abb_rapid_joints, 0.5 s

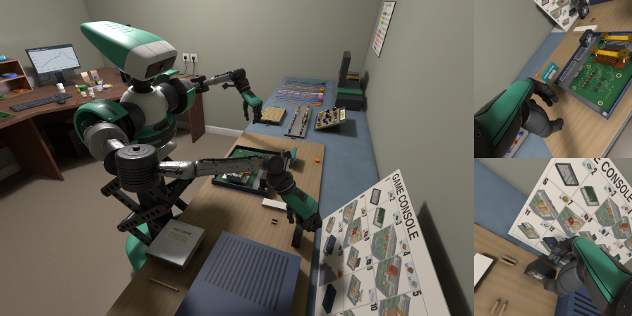R joints 105 33 -100 68 70 -58 49, 711 -194 93, -1 0 -100, 99 -11 -1, 37, tips 15 21 124, 23 73 125, 6 73 125, -10 40 66, -21 39 60. L joints 145 107 -119 134 88 -72 5, 399 321 163, 1 0 -100, -91 42 0, 32, tips 15 -23 124, 24 -70 125, 6 -70 125, -10 -40 66, -21 -39 60. Torso joints 206. Base. Camera 698 -702 644, -29 78 -55, 94 34 -1
T_ROB_R: MoveAbsJ [104.7,33.1,-100.5,67.7,69.7,-57.9,49.2], vmax, fine, tool0;
T_ROB_R: g_MoveTo 36.8;
T_ROB_R: Set_thumb [15.1,20.9,124.5];
T_ROB_R: Set_index [23.2,72.7,125.1];
T_ROB_R: Set_middle [6.0,72.8,125.2];
T_ROB_R: Set_ring [-9.9,40.3,66.0];
T_ROB_R: Set_little [-21.5,39.1,59.7];
T_ROB_L: MoveAbsJ [145.1,106.7,-118.6,133.6,88.1,-72.2,5.4], vmax, fine, tool0;
T_ROB_L: g_MoveTo 32.1;
T_ROB_L: Set_thumb [15.4,-23.2,124.3];
T_ROB_L: Set_index [23.8,-70.4,125.4];
T_ROB_L: Set_middle [6.4,-70.2,125.4];
T_ROB_L: Set_ring [-9.7,-40.0,66.0];
T_ROB_L: Set_little [-21.5,-39.1,59.8];
Set_torso [206.0];
Set_base [0.0,0.0,0.0];

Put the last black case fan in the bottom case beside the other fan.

T_ROB_R: MoveAbsJ [103.8,33.3,-103.1,68.2,69.4,-53.5,49.3], vmax, fine, tool0;
T_ROB_R: g_MoveTo 30.7;
T_ROB_R: Set_thumb [15.1,24.9,124.5];
T_ROB_R: Set_index [24.2,69.7,125.1];
T_ROB_R: Set_middle [6.0,68.8,125.2];
T_ROB_R: Set_ring [-9.9,40.4,66.1];
T_ROB_R: Set_little [-21.0,39.3,59.7];
T_ROB_L: MoveAbsJ [145.3,106.8,-118.2,133.7,88.3,-72.5,5.5], vmax, fine, tool0;
T_ROB_L: g_MoveTo 32.2;
T_ROB_L: Set_thumb [15.8,-23.3,124.3];
T_ROB_L: Set_index [24.0,-71.1,125.6];
T_ROB_L: Set_ring [-9.7,-39.9,66.0];
T_ROB_L: Set_little [-21.3,-39.2,59.1];
Set_torso [204.2];
Set_base [-0.1,0.0,0.0];
